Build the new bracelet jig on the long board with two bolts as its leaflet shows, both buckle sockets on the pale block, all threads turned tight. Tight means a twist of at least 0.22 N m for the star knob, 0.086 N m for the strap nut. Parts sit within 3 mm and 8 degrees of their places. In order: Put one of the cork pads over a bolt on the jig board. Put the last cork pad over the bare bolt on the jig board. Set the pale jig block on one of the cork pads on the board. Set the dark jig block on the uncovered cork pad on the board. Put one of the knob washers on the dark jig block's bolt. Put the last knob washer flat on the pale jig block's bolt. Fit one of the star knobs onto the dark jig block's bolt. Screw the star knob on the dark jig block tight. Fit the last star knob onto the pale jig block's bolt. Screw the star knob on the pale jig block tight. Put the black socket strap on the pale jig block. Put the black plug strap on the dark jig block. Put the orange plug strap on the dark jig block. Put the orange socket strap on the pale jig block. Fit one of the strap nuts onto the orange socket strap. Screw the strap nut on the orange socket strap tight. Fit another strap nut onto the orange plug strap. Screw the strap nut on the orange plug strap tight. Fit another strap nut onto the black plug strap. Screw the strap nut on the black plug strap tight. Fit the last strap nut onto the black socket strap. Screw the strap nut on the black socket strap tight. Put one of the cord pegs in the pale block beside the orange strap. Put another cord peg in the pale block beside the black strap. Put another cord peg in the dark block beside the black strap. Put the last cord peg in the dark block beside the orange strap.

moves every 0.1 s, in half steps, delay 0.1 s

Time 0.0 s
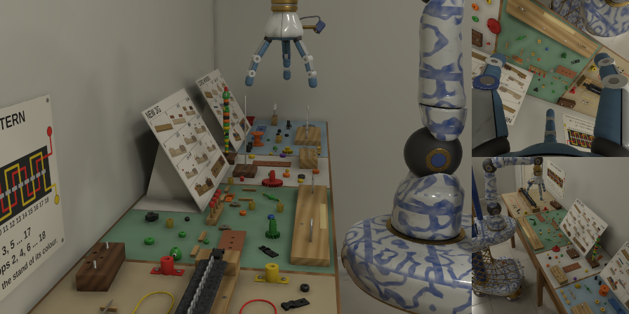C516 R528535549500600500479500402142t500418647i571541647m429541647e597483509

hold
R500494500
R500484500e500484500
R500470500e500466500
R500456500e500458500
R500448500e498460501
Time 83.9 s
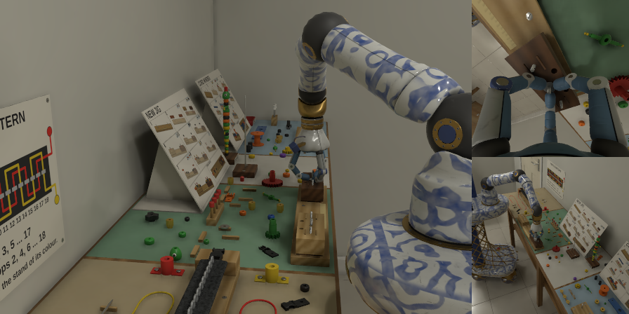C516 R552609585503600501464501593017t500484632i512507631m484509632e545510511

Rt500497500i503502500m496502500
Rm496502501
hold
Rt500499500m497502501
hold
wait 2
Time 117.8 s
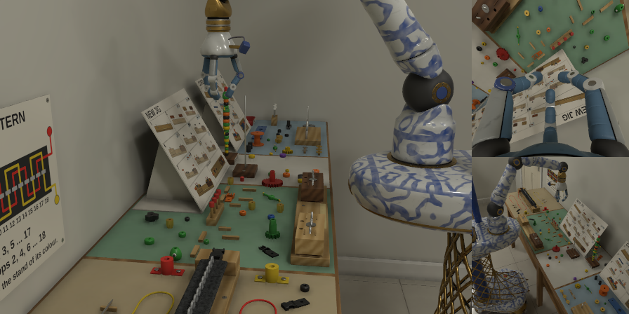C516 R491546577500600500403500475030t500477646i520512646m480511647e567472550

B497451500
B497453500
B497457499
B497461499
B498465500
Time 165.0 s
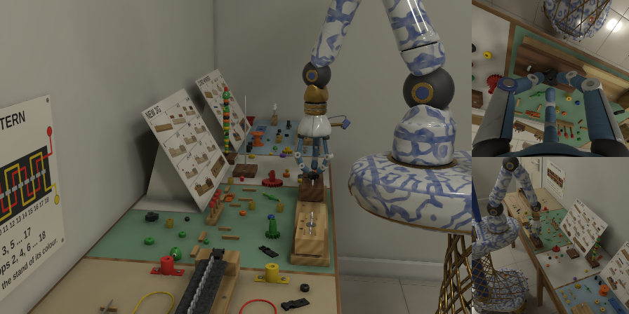C516 R552599585500600500493500400024t500480646i518510647m483510647e584464568

R500498500500392500500
R500500500500390500500
R500500500500390500500
R502502499500398500500e522506541
R501516497499438503500
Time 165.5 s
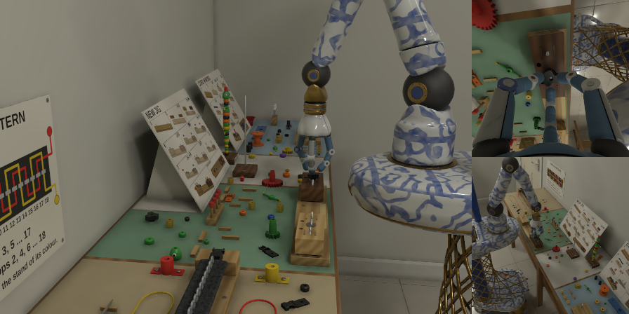C516 R552599585501600500583499445024t500480646i518510647m483510647e588465574

R498528501499482503500e489518536
R499520498500498500500e486512522
R500506500e496504506
hold
hold
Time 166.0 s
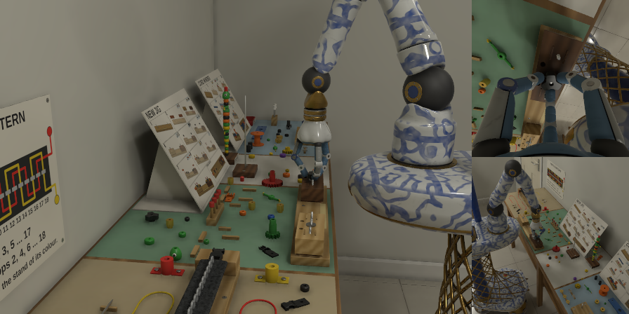C516 R552604585500600500592500460024t500480646i518510647m483510647e586467579

Rt500503500i498498500m502498500
Rt500505500i496497500m504497500
Rm504497500
Rt500505500i495498500m505498500
Rt500501500i499500500m501499500
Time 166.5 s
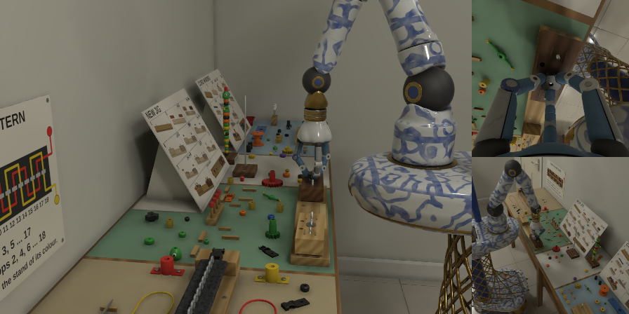C516 R552603585500600500592500460018t500484647i515509647m486508647e587467579

Rt500509495i487493492m513493492
Rt500519489i475486483m524486483
Rt500525484i468482475m531481474
Rt500522487i472485479m527483479
Rt500516491i478488486m521487485
R500498500500504500500
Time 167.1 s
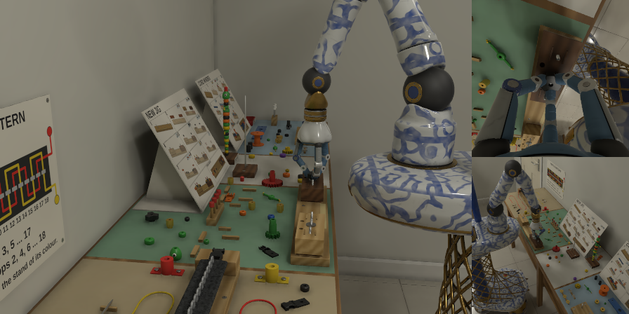C516 R552604585500600500592500460013t500486645i513507646m488507646e586467579

R500498500500524500500
R500498500500548500500
R500498500500578500500
R500498500500604500500
R500498500500614500500t500519490i475487483m523485483
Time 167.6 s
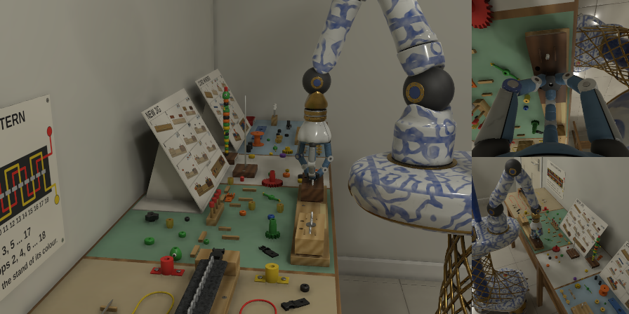C516 R552604585500600500555500416013t500486645i514507646m488507646e584467576

R500498500499614498500t500521488i472486480m526483480
R500498500499614498500t500523485i469485476m528482476
R500498500502616499500i470485477
R499498498502616499500
R499498498500614500500t500523486
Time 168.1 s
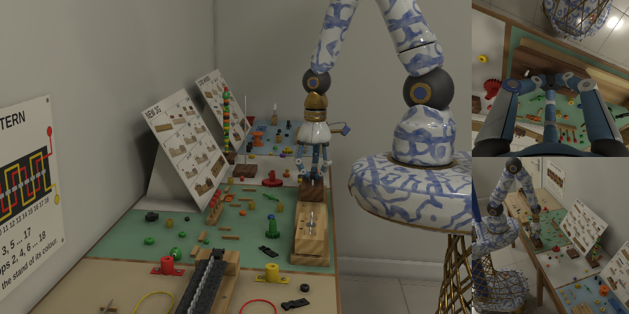C516 R552604585500600500450500414012t500486645i513507646m488507646e580466570

R500498500500614500500
R500498500499614498500
R499498498500614500500
R499498498500616500500
R499498498500614500500
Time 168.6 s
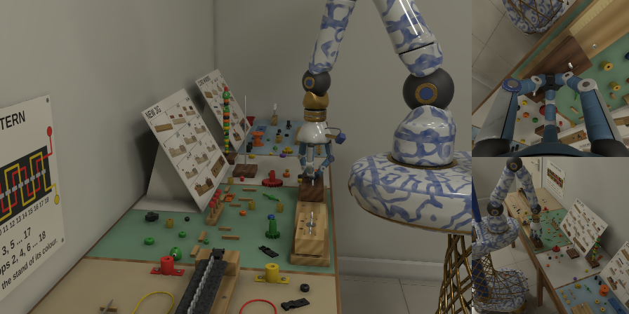C516 R552604585500600500400500507012t500486645i513506646m488507646e577466564

R499498498500614500500
R499498498500614500500
R499498498500614500500e483504468
R499498498500614500500m527481477
R497498499500614500500
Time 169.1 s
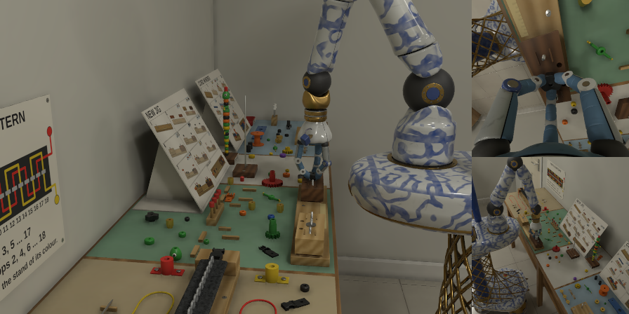C516 R553604585500600500461500592012t500486645i515505646m490508645e572467557

R497498499500616500500i468488477m525479478
R496498500502608499500
R494498501502568499500i465491477m521476479
Ri463493476m519474479
R493498503501506502500
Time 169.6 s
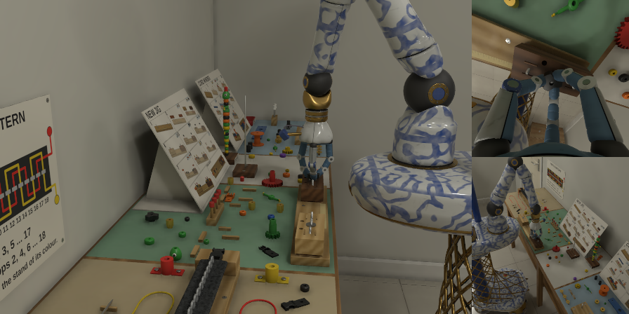C516 R553604584501600499532500595013t500487645i518502646m494511644e569469551

Rt501523486i462495476m517472480
hold
Rt501523485i461496475m517471479
Rt501523486m517471479
Rt501523485i461496475m517470478
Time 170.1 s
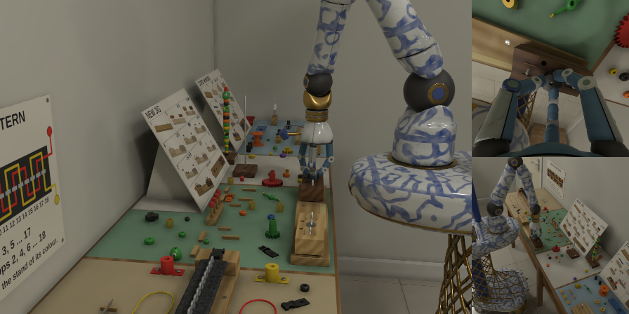C516 R553604584500600500533500595013t500486645i517502646m494510645e569469552

R493498503500504500500t502523485i460497475m516469478
R493498503500524500500t502523485
R493498503500550500500t502523486i460498475m516469478
R493498503502574499500t502523486m516468478
R493498503502592499500t502523486i459499475
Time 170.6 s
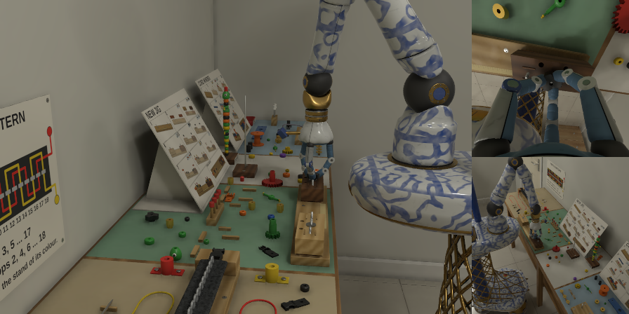C516 R553604584501600499561500579013t500486645i517502646m493510645e567470549

R494498505503600501500t502523485m515467477
R496498506501596502500t502523485i459500474m515466477
R497498508500560500500t503523485i458501474m515465477
Rt500523486i464489476m523478478
hold
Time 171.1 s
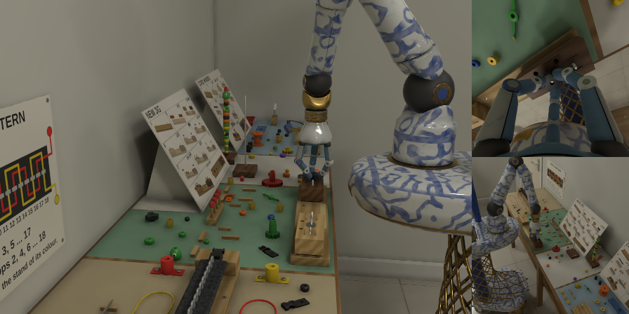C516 R553604583500600499596500530014t500487645i519500646m497512644e565472544

hold
hold
R497496512502492499500t500520488i467489479m519482482
R497496512503480501500t500509495i479495489m507489492
R496498511501468502500t500495500i495504498m491499500
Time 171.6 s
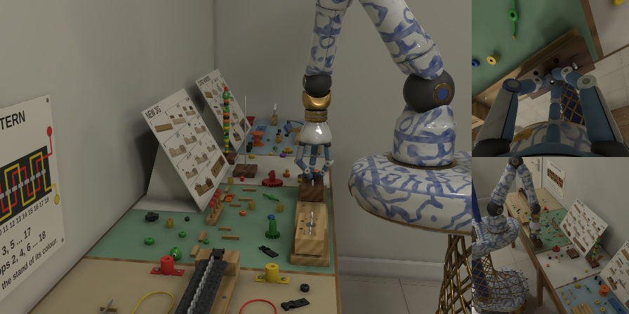C516 R553604583500600500594500535014t500487645i519500646m498512644e565471544

R496498511500460500500t500490502i503507501m485504503
R495498509500462500500t500490502i504508501m485504503
R498498505500470500500t500492501i504509501m486502503
R501500502500482500500i500507501m492497501
R502500499t500500499i498504500m497496500
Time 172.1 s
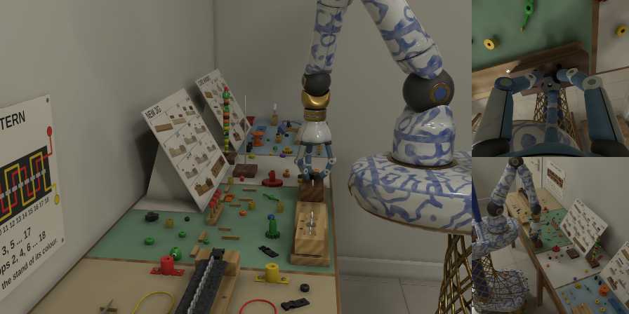C516 R552604585500600500580500561034t500475647i522510646m479514647e566470547

Rt500502500m501497500
Ri499500500
R500496500
R500484500t500501500
R497470499502496499500
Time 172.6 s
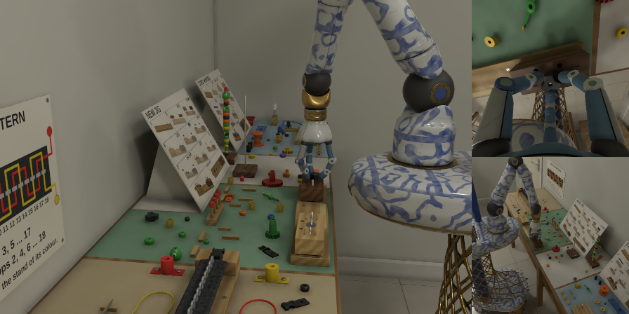C516 R552602585500600499579500561031t500477647i520512647m480511647e568469546

R480464492502484499500
R460468481500468500500
R435484471500446500500
R416498463502430499500
R408502460502424499500e471520476
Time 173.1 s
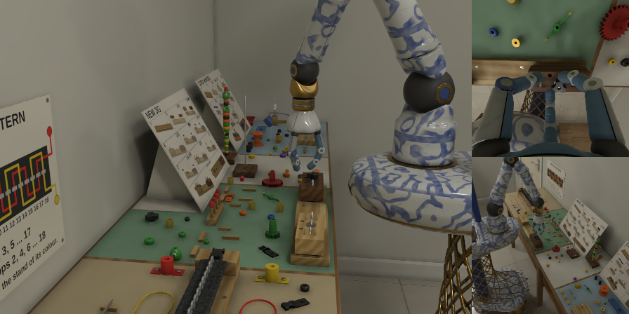C516 R539596579500600501550499587030t500477647i520512647m480511647e570469540

R405502459503422501500e468522480
R407502458501422502500e470520488
R409502457500422500500
R408504460502424499500
R407504458503422501500
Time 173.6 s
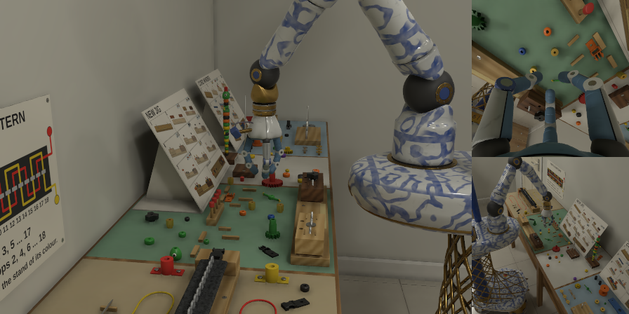C516 R513597568500600504477497597030t500477647i520512647m480511647e561476535

R407502458501422502500
R407502458500422500500
R408502460502424499500
R408502460502424499500
R405502459502422499500
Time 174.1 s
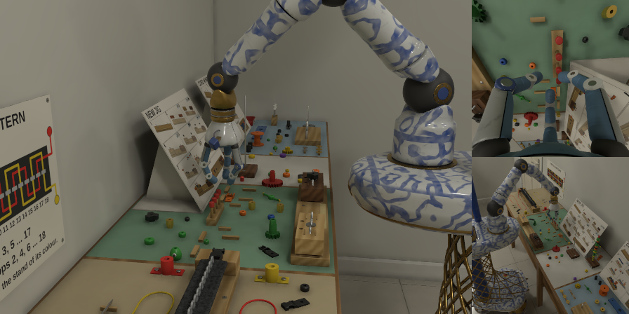C516 R486597556499600505416496555030t500477647i520512647m480511647e550486535

R408504460502424499500
R413506466502424499500
R417508475504422498500
R427514491504422498500
R436518506501424497500
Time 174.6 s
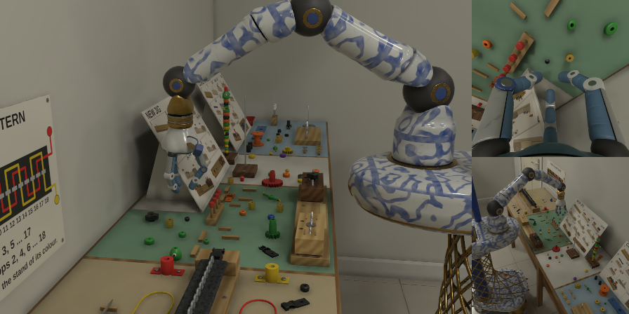C516 R463599549498600507402500483030t500477647i520512647m480511647e537502539

R442520517501424497500
R444520518503424496500
R450520515503432496500
R460522513502446499500
R476524509500466500500
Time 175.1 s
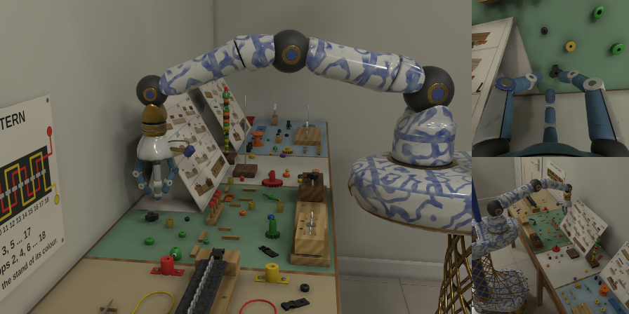C516 R449605552498600508433504426030t500477647i520512647m480511647e529523546

R491524504
R497516499501498502500
hold
hold
hold
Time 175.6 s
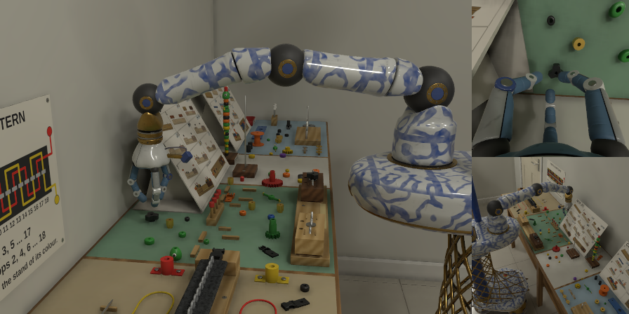C516 R447608553497600508437504422030t500477647i520512647m480511647e528527546

hold
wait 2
R499520494494498505500
R498538487487496511500
R498536492491496509500
R498528496495498504500
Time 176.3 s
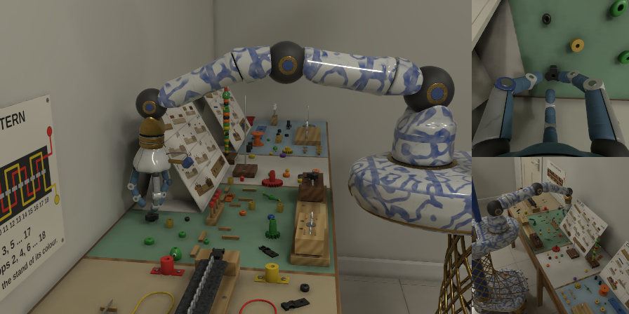C516 R447614551493600503438497421030t500477647i520512647m480511647e529525548

R500524500
R500520500
hold
R500502500
hold
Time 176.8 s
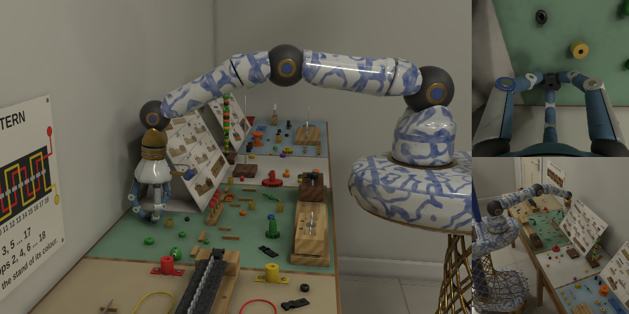C516 R447619551491600501439496421030t500477647i520512647m480511647e528527548

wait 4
Rt500505500i496497500m505497500
hold
Rt500505500i496497500m505497500
Rt500505500i495497500m505497500
Rt500505500i495498500m505497500
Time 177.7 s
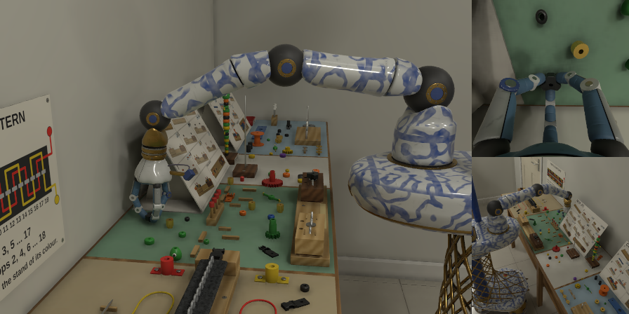C516 R447619551491600501439496421019t500483647i516509647m485508647e528527548

Rt500505500i495497500m505497500
Rt500504498i495497497m506497497
Rt500509494i487493492m513493491
Rt500515491i481489487m520488486
Rt500516491i480489487m520488486
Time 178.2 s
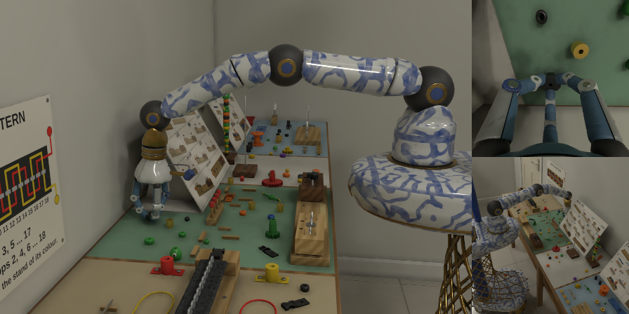C516 R447619551491600501439496421013t500485646i513507646m488507646e528527548

Rt500513494i484491490m516491490
Rt500510495i487493492m513492492
hold
hold
R500482500i487493493
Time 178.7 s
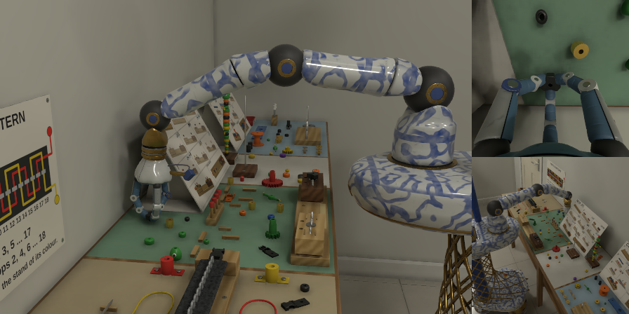C516 R447619551491600501439496421013t500485646i513507646m488507646e528527548

R502462499
R505442497500496500500
R514430493500488500500e516438492
R550440479501464497500
R586462461502440495500t500512494i485492491m515491491
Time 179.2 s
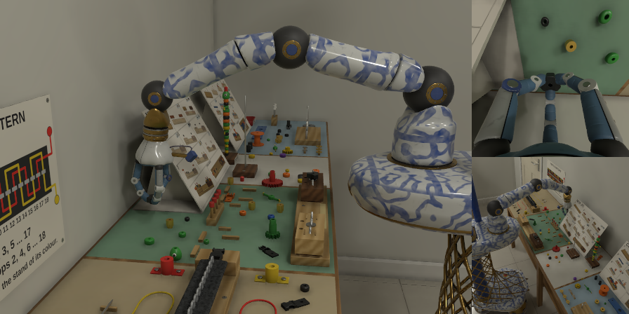C516 R452604548491600500450496413014t500485646i513507646m488507646e533511547

R602474454504428494500t500511494i486492492
R606478452504424494500t500513494i484491491m516490490
R606480452502424495500t500514493i482490490m518489489
R608482453500422496500i481490489m519489488
R608482453499422494500
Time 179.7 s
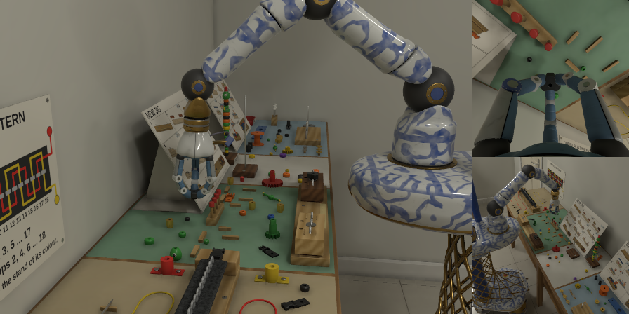C516 R481598535495600498519499402013t500485646i513507646m488507646e548486547

R607482451499422494500t500515492
R606482452498424496500
R606482452498424496500
R606482452498424496500
R606482452496424497500
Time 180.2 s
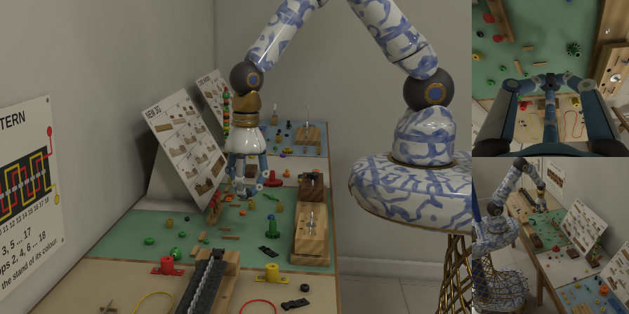C516 R510593522499600496580498440013t500486646i513507646m488507646e563473549

R604482453496424495500e550468498
R602482454496426495500
R593486458495432498500
R577492466495444498500
R545506478496466497500
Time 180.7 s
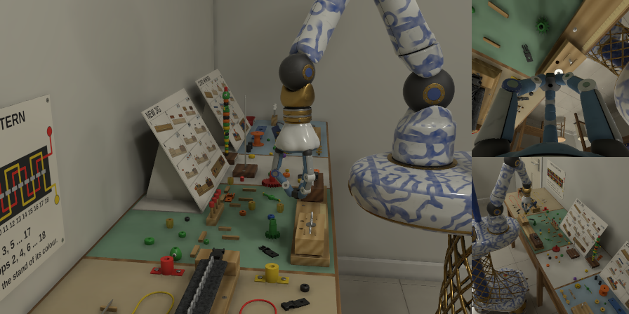C516 R537589510503600493600497501013t500486646i513507646m488507646e575466548

R517518490
R503516496499496498500t500512494i485491491m516490490
Rt500510495i488492493m513492492
hold
hold
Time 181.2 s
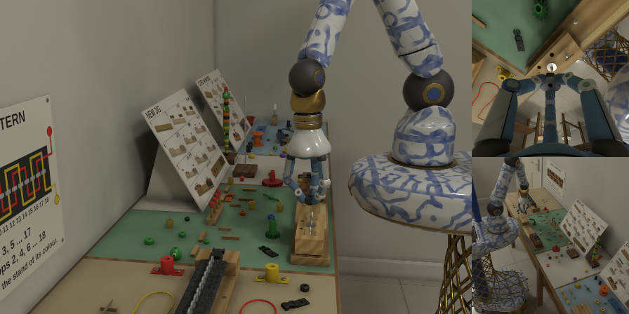C516 R539592509505600493600496507013t500485646i513507646m488507646e573467548

Ri487493493
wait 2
R504516498
R506532499
R506532499501502502500
R504522498t500511495i486492492m514491492
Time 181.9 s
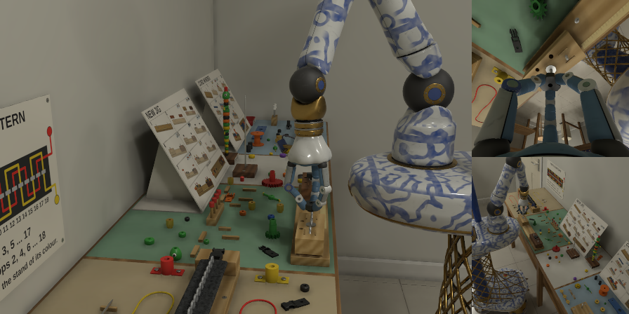C516 R540598509505600493600496506013t500485646i513507646m488507646e570469546

R502516499t500510495i487493493m513492493
R500512500
R500510500
R500510500
R500506500
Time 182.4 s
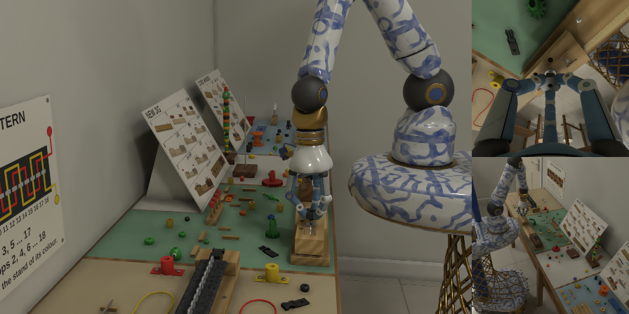C516 R540601508504600493600496506013t500485646i513507646m488507646e567470545

hold
hold
hold
hold
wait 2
R500506500
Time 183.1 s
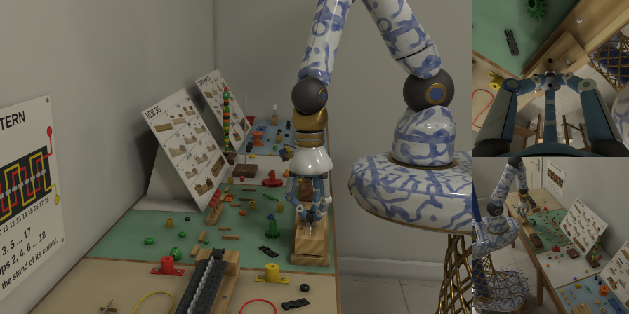C516 R540602508504600493600496506013t500485646i513507646m488507646e567470545

R500510500500502500500
R500508500500514500500
R500502500500532500500
R499500498500560500500t500512494i485491491m514489490
R499500498500582500500t500513494i483491490m516488489
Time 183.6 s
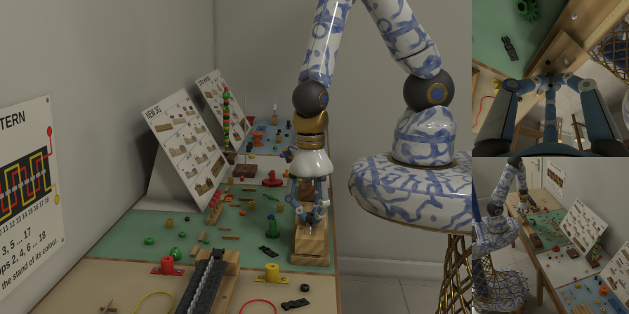C516 R540603509502600493598496480013t500485646i514507646m488507646e567470542

R499500498500596500500t500515493i481490488m518487488
R499500498500606500500m517487488
R499500498500608500500i480490488
R499500498500608500500
R499500498500608500500
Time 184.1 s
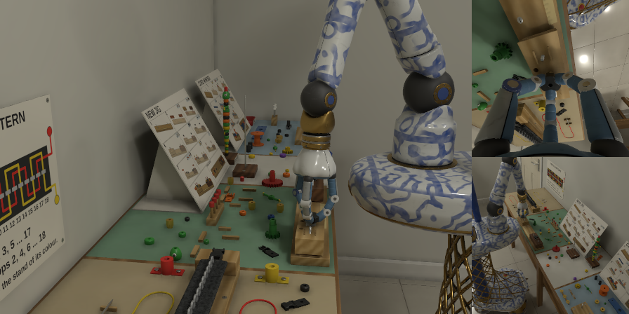C516 R540603508495600494537496407013t500485646i514507646m489507646e574468533

R497502499500608500500e525500450
R497502499500608500500
R497500499500610500500
R497502499500608500500
R497502499500608500500
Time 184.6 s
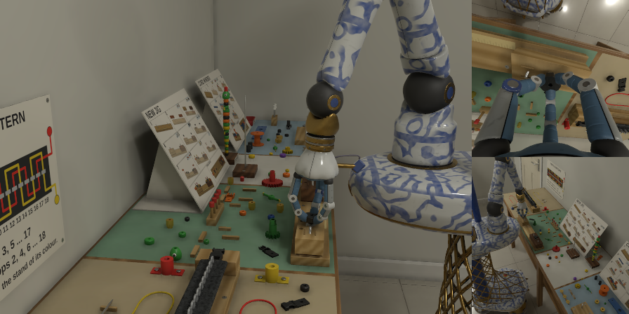C516 R540603508493600501439496421013t500485646i514506646m489507646e580469520

R496500500501610502500
R496502500501610502500
R496502502500608500500t500515492i480492489m516487489e518516454
R496502502500608500500
R496502502501608502500
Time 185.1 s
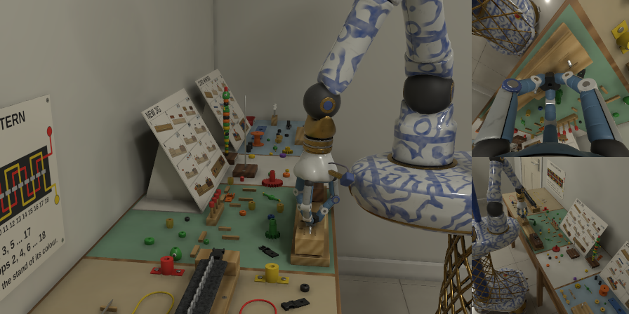C516 R540603508497600507401496513013t500485646i513506646m488506646e585472508

R496502502501608502500
R497502504500610500500
R499502503500610500500
R499502503500608500500e509522463
R499502503500608500500
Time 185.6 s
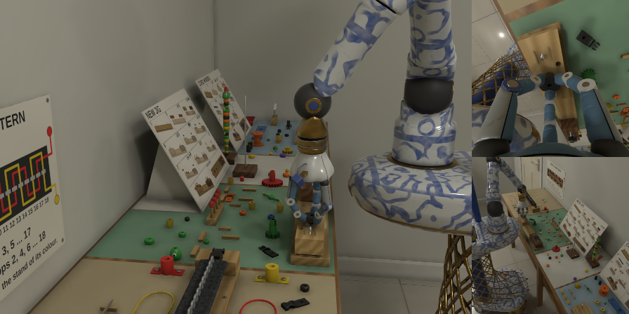C516 R540603509505600506461497592013t500485646i513506646m488506646e588477499

R499502503500610500500
R499502503500610500500
R499502503502608499500
R501502502502608499500t500516491i483491489e509522473
R501502502500608500500
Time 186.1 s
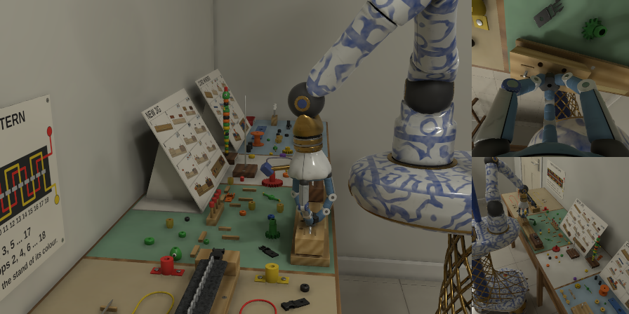C516 R540603508508600499560496580013t500485646i512507646m487506646e590482492

R500500500500600500500
R498500501500562500500
hold
hold
R500500500500500500500
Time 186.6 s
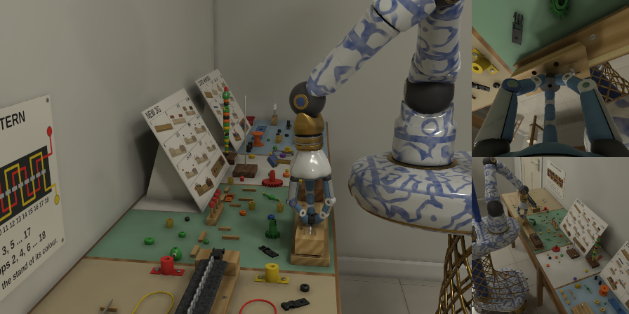C516 R540603508506600495591497542013t500485646i512507646m487506646e591484490

Rt500515492i484489490m518487488
Rt500512494i487492492m514490491
R498498501505500506500t500504499i495497498m505497498
R498492501509496514500t500499500i500501500m499500500e539500488
R498480501507484510500t500499500i501501500m499500500e535490499
R498470501504466503500t500498499i502501499m499500499e521478516
R498478501501434502500t500498499i502500499m500501499e504472527
